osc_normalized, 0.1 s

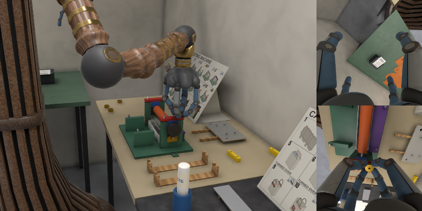R 486 -294 157, 0 1 -100, 80 -60 -1, 21, tips 0 -20 178, 20 1 179, 1 21 179, -20 1 179. L 204 660 383, 0 0 -100, 0 -100 0, 195, tips 0 110 179, 110 0 179, 0 -110 179, -110 0 179. Base. Camera 51 -1338 605, 30 89 -35, 95 -31 2

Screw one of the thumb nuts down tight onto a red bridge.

[0.000, 0.000, 0.000, 0.001, -0.002, -0.312, 0.94, 0.000, 0.000, 0.000, 0.000, 0.000, 0.000, 0.000, 0.000, 0.000, 0.000, 0.000, 0.000, 0.000, 0.000, 0.000, 0.000, 0.000, 0.000, -1.00, 0.000, 0.000, 0.000, 0.000, 0.000, 0.000, 0.000, 0.000, 0.000, 0.000, 0.000, 0.000, 0.000, 0.000, 0.000]
